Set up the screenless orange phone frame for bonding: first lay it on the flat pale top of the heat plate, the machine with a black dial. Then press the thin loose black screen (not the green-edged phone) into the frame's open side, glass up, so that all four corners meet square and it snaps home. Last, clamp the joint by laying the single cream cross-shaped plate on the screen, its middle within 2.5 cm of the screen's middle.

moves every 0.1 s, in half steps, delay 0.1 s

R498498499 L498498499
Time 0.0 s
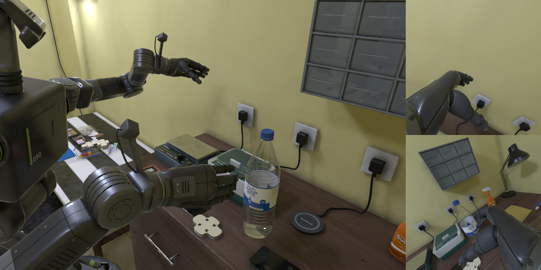C526 R501582374517546587598488487096t515488623i521606624m504606625r487607622l472604602e408601300 L499565509587546484477511403096t515512623i521394624m504394625r487393622l472396602e419586551

R497492501 L496492499
R496480500e499486502 L496480500e506506489
R496466500501500498500e496472505 L496466500501500498500e509506482
R494452498e493458506 L494452500e508498478
R496446500e497452507 L494444500e512492473
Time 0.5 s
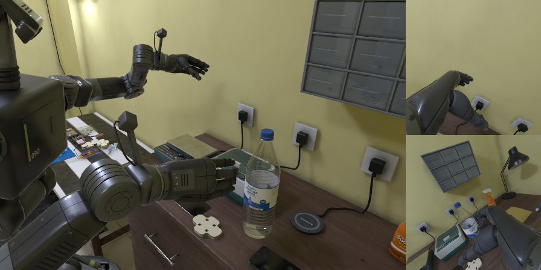C526 R500576374518546587598487487096t515488623i521606624m504606625r487607622l472604602e408596300 L499559509587546484477511403096t515512623i521394624m504394625r487393622l472396602e421586549

R496440500e499448508 L496440500e513486471
R498446499e498450510 L500448500e507482475
R500450500e496450509 L500450500e504478478
R500452500e495450507 L498452499e501476479
R498454499e495452507 L498456499e499476480
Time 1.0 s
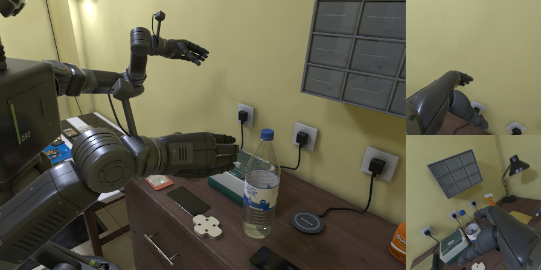C526 R500564374518546587598487487096t515488623i521606624m504606625r487607622l472604602e407586302 L499547509587546484477511403096t515512623i521394624m504394625r487393622l472396602e423582543

R498452499e495452507 L498454499e501476479
R498452499e495452507 L500450500e502476477
R497454501e496450505 L500452500e502474477
R497456501e496452505 L500454500e503476475
R500454500e498452506 L498456499e504478474
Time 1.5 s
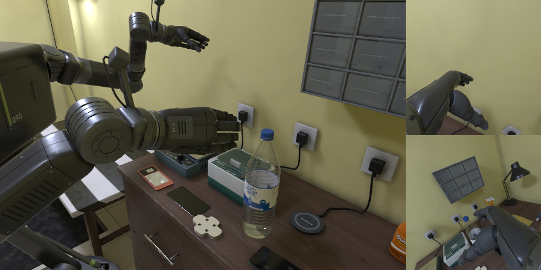C526 R500553374518546587598487487096t515488623i521606624m504606625r487607622l472604602e406574303 L499536509588546484477511403096t515512623i521394624m504394625r487393622l472396602e423576538

R500452500e498452506 L498454499e505480470
R500454500e499450504 L500454500e507482464
R498460499e497454503 L500458500e508488460
R498470499e495460502 L500468500e505494459
R498484499499500502500e497474503 L498484499499500502500e505508457
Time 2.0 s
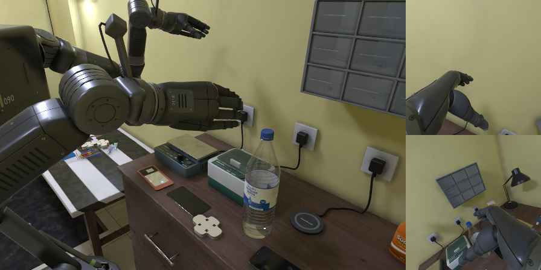C526 R501543374518546587598487487096t515488623i521606624m504606625r487607622l472604602e405562304 L499526509587546484477511403096t515512623i521394624m504394625r487393622l472396602e425571530

Le506514466
hold
R497496501
hold
hold
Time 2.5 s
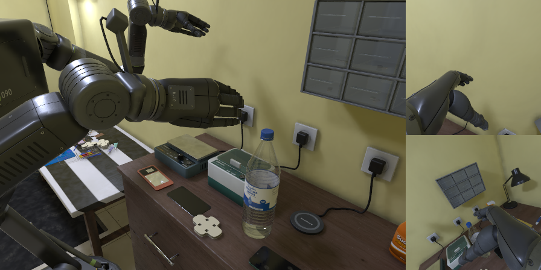C526 R501542374517546587598488487096t515488623i521606624m504606625r487607622l472604602e405559305 L500525509587547484477511403096t515512623i521394624m504394625r487393622l472396602e426573524

hold
Li499500500m500508500r500503501
Li497500500m500530494r500525500l501510505
Li495500500m501553474r501555484l504540505
Li495500500m502552453r502560458l507563484
Lm502532456r503540445l506553458
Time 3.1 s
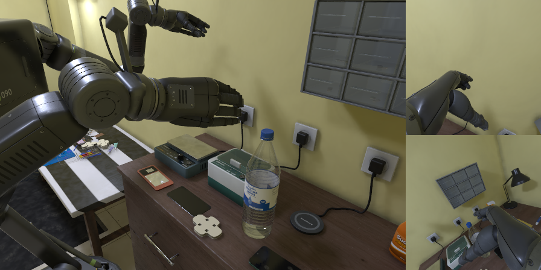C526 R501542374517546587598488487096t515488623i521606624m504606625r487607622l472604602e405559305 L500525509587546484477511403087t515512623i518394624m504424619r488420621l473409608e426573524

Lr501514460l503526456
Lr501502483l501504471
Lr500500496
Lm500500499
L497498501l500500498
